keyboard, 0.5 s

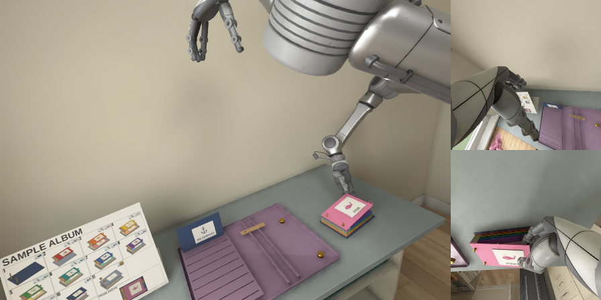R 408 614 782, -12 27 -96, 28 93 22, 24, tips 15 30 134, 25 71 135, 7 71 135, -11 72 131. L -13 -16 620, 0 100 0, 87 0 -49, 104, tips 9 10 133, 25 -112 135, 6 -113 135, -11 -113 131. Base. Camera 690, -7 38 92, 98 18 0

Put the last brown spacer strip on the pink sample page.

R> d15 f1 s7 i13 q3 l8 x1
